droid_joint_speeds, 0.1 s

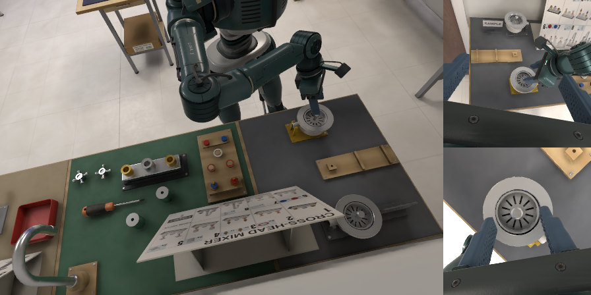R joints 90 27 -95 120 -113 77 61, 406 -15 149, 34 18 -92, 57 -82 5, 53. L joints 88 62 -33 140 -84 85 43, 343 148 433, 64 -51 -58, -62 -78 1, 110. Torso joints 443. Base. Camera 663 -465 763, -44 18 -88, 55 83 -11

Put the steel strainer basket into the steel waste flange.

[0.32, 0.35, 0.35, 0.44, 0.51, 0.28, -0.01, 0.37, -0.02, 0.02, 0.01, 0.00, 0.00, -0.01, -0.02, 0.00, 0.000, 0.000, 0.000, 0.00]
